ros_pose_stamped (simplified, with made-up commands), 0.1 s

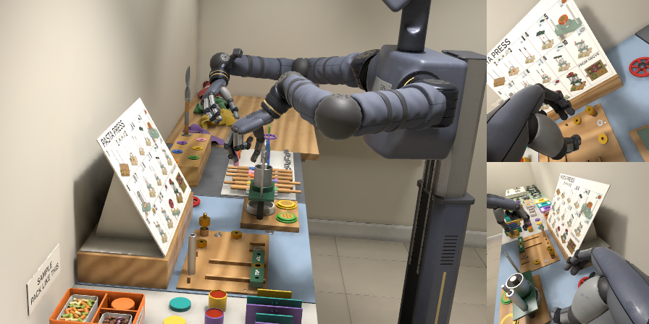R 502 -243 1057, -42 53 -73, 78 62 0, 62, tips 14 8 124, 24 85 125, 6 85 125, -10 40 66, -22 39 60. L 488 71 1031, 1 0 -100, -100 6 -1, 31, tips 15 -24 124, 24 -70 125, 7 -70 125, -10 -40 66, -21 -39 59. Base. Camera 717 1595 1521, -14 -94 -31, -99 13 6
right_pose: {position: {x: 0.5021, y: -0.2433, z: 1.0573}, orientation: {x: -0.403, y: -0.839, z: -0.160, w: 0.328}}
right_gripper: {position: 0.0621}
right_thumb: {thumb_x: 0.0145, thumb_y: 0.0079, thumb_z: 0.1245}
right_index: {index_x: 0.0241, index_y: 0.0847, index_z: 0.1254}
right_middle: {middle_x: 0.0061, middle_y: 0.0851, middle_z: 0.1254}
right_ring: {ring_x: -0.0101, ring_y: 0.0403, ring_z: 0.0657}
right_little: {little_x: -0.0216, little_y: 0.0395, little_z: 0.0595}
left_pose: {position: {x: 0.4876, y: 0.0709, z: 1.0310}, orientation: {x: -0.687, y: 0.727, z: -0.002, w: 0.004}}
left_gripper: {position: 0.0311}
left_thumb: {thumb_x: 0.0148, thumb_y: -0.0236, thumb_z: 0.1245}
left_index: {index_x: 0.0236, index_y: -0.0698, index_z: 0.1253}
left_middle: {middle_x: 0.0068, middle_y: -0.0696, middle_z: 0.1249}
left_ring: {ring_x: -0.0102, ring_y: -0.0400, ring_z: 0.0659}
left_little: {little_x: -0.0212, little_y: -0.0393, little_z: 0.0595}
base: {forward: 0.0000, left: 0.0000, turn_left: 0.000}

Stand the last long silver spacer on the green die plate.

right_pose: {position: {x: 0.5021, y: -0.2438, z: 1.0571}, orientation: {x: -0.403, y: -0.839, z: -0.160, w: 0.328}}
right_thumb: {thumb_x: 0.0145, thumb_y: 0.0075, thumb_z: 0.1245}
right_index: {index_x: 0.0240, index_y: 0.0849, index_z: 0.1254}
right_middle: {middle_x: 0.0061, middle_y: 0.0853, middle_z: 0.1254}
right_ring: {ring_x: -0.0101, ring_y: 0.0404, ring_z: 0.0655}
right_little: {little_x: -0.0211, little_y: 0.0395, little_z: 0.0593}
left_pose: {position: {x: 0.5141, y: 0.1161, z: 1.0182}, orientation: {x: -0.687, y: 0.727, z: -0.002, w: 0.005}}
left_gripper: {position: 0.0313}
left_thumb: {thumb_x: 0.0147, thumb_y: -0.0231, thumb_z: 0.1244}
left_index: {index_x: 0.0237, index_y: -0.0702, index_z: 0.1253}
left_middle: {middle_x: 0.0068, middle_y: -0.0697, middle_z: 0.1249}
left_ring: {ring_x: -0.0103, ring_y: -0.0399, ring_z: 0.0658}
left_little: {little_x: -0.0216, little_y: -0.0393, little_z: 0.0588}
base: {forward: -0.0001, left: 0.0000, turn_left: 0.000}
